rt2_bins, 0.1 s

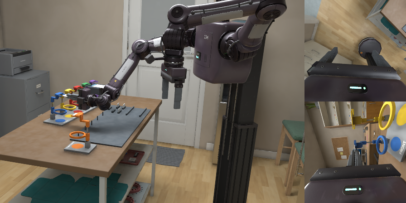R 722 -382 165, 80 -60 3, 3 -2 -100, 1. L 423 375 352, 0 0 -100, 0 -100 0, 110. Base. Camera 818 1394 661, -29 -91 -28, -96 29 5

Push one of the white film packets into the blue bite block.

0 130 126 128 128 128 128 254 128 128 128 128 128 128 0 128 128 128
